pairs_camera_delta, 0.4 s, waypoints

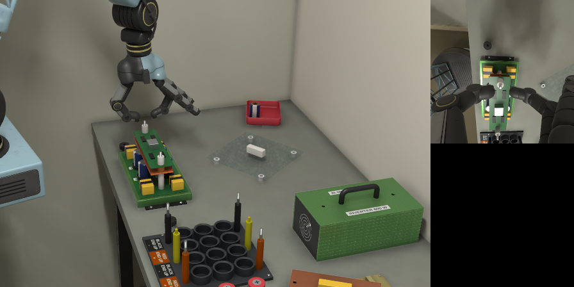R -174 -64 1801, 4 87 49, 95 -18 25, 26, tips 0 -26 158, 30 124 158, 0 23 160, -30 123 159. Base. Camera 922, 2 -88 -47

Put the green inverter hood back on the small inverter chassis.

position x=+0 y=+0 z=+0 grip=+20 thumb thumb_x=+0 thumb_y=-17 thumb_z=+14 index index_x=+0 index_y=+2 index_z=-1 middle middle_x=+0 middle_y=+18 middle_z=+13 ring ring_x=+0 ring_y=+2 ring_z=-2 | base forward=+0 left=+0 turn_left=+0.0
